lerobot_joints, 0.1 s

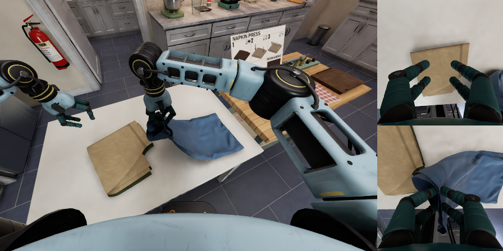R joints 93 -3 -86 76 -88 94 -35, 427 102 233, 0 0 -100, 42 -91 0, 0, tips 19 -10 128, 19 6 128, -19 8 128, -19 -9 129. L joints 77 84 -74 96 -84 85 -42, 457 437 201, 10 -15 -98, 57 -81 18, 38, tips 19 27 131, 19 -27 131, -19 -27 131, -19 27 131. Torso joints 702. Base. Head 0 54. Camera 127 3 612, 58 0 -81, 0 -100 0
{"right_j1.pos": 93.3, "right_j2.pos": -2.9, "right_j3.pos": -85.7, "right_j4.pos": 76.5, "right_j5.pos": -87.8, "right_j6.pos": 94.4, "right_j7.pos": -35.3, "right_grip.pos": 0, "right_thumb_x.pos": 18.9, "right_thumb_y.pos": -9.5, "right_thumb_z.pos": 128.3, "right_index_x.pos": 18.6, "right_index_y.pos": 6.3, "right_index_z.pos": 127.6, "right_middle_x.pos": -18.6, "right_middle_y.pos": 7.7, "right_middle_z.pos": 128.4, "right_ring_x.pos": -18.6, "right_ring_y.pos": -9.3, "right_ring_z.pos": 128.9, "left_j1.pos": 76.9, "left_j2.pos": 83.5, "left_j3.pos": -74.2, "left_j4.pos": 96.4, "left_j5.pos": -84.4, "left_j6.pos": 85.2, "left_j7.pos": -42.5, "left_grip.pos": 34, "left_thumb_x.pos": 18.6, "left_thumb_y.pos": 27.3, "left_thumb_z.pos": 130.9, "left_index_x.pos": 18.6, "left_index_y.pos": -27.3, "left_index_z.pos": 130.9, "left_middle_x.pos": -18.6, "left_middle_y.pos": -27.4, "left_middle_z.pos": 131.1, "left_ring_x.pos": -18.6, "left_ring_y.pos": 27.4, "left_ring_z.pos": 131.1, "t1.pos": 702.5, "forward.pos": 0.0, "left.pos": 0.0, "turn_left.pos": 0.0, "pan.pos": 0.0, "tilt.pos": 54.4}

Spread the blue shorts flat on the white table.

{"right_j1.pos": 94.0, "right_j2.pos": -2.5, "right_j3.pos": -85.0, "right_j4.pos": 76.5, "right_j5.pos": -87.2, "right_j6.pos": 95.3, "right_j7.pos": -35.6, "right_grip.pos": 0, "right_thumb_x.pos": 18.8, "right_thumb_y.pos": 8.8, "right_thumb_z.pos": 118.3, "right_index_x.pos": 18.6, "right_index_y.pos": -21.2, "right_index_z.pos": 109.3, "right_middle_x.pos": -18.6, "right_middle_y.pos": -22.3, "right_middle_z.pos": 108.1, "right_ring_x.pos": -18.6, "right_ring_y.pos": 21.5, "right_ring_z.pos": 108.5, "left_j1.pos": 76.9, "left_j2.pos": 83.6, "left_j3.pos": -74.2, "left_j4.pos": 96.4, "left_j5.pos": -84.4, "left_j6.pos": 85.1, "left_j7.pos": -42.5, "left_grip.pos": 34, "left_thumb_x.pos": 18.6, "left_thumb_y.pos": 27.4, "left_thumb_z.pos": 130.9, "left_index_x.pos": 18.6, "left_index_y.pos": -27.5, "left_index_z.pos": 130.9, "left_middle_x.pos": -18.6, "left_middle_y.pos": -26.8, "left_middle_z.pos": 131.1, "left_ring_x.pos": -18.6, "left_ring_y.pos": 27.2, "left_ring_z.pos": 131.1, "t1.pos": 702.5, "forward.pos": 0.0, "left.pos": 0.0, "turn_left.pos": 0.0, "pan.pos": -0.1, "tilt.pos": 54.3}
